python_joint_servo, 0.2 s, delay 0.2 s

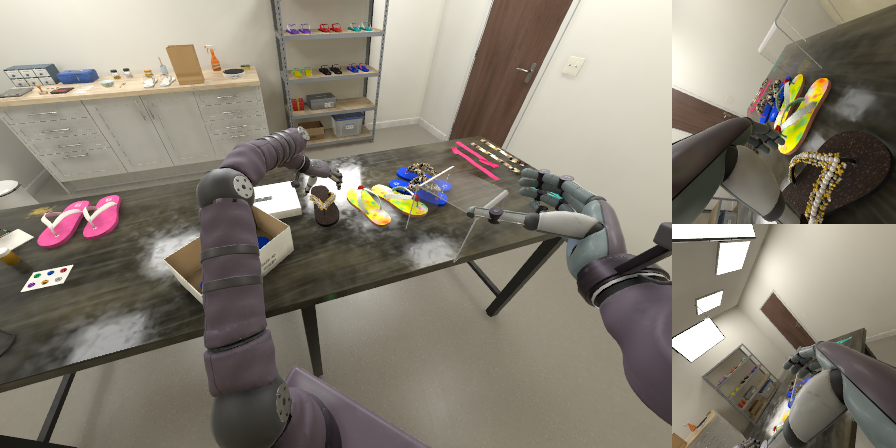R joints 12 -38 31 130 72 11 6, 430 -41 448, 49 86 -17, 87 -48 8, 114, tips 15 -24 137, 21 109 141, 4 109 141, -13 110 136, -28 111 118. L joints 31 39 18 61 9 45 -87, 731 464 92, 30 13 -95, -65 75 -11, 114, tips 16 25 137, 21 -110 141, 4 -110 141, -13 -110 136, -28 -107 120. Torso joints 525. Camera 45 40 674, 64 34 -69, 47 -88 0
right.servo_j([0.202, -0.661, 0.535, 2.272, 1.265, 0.191, 0.105])
right.gripper.move(0.114)
right.move_thumb(0.015, -0.024, 0.137)
right.move_index(0.021, 0.109, 0.141)
right.move_middle(0.004, 0.109, 0.141)
right.move_ring(-0.013, 0.110, 0.136)
right.move_little(-0.028, 0.111, 0.118)
left.servo_j([0.547, 0.689, 0.322, 1.071, 0.157, 0.792, -1.510])
left.gripper.move(0.114)
left.move_thumb(0.016, 0.025, 0.137)
left.move_index(0.021, -0.110, 0.141)
left.move_middle(0.004, -0.110, 0.141)
left.move_ring(-0.013, -0.110, 0.136)
left.move_little(-0.028, -0.107, 0.120)
torso.move(0.525)

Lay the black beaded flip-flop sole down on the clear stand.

left.servo_j([0.569, 0.759, 0.332, 1.062, 0.161, 0.743, -1.555])
left.move_thumb(0.016, 0.025, 0.138)
left.move_little(-0.028, -0.111, 0.118)
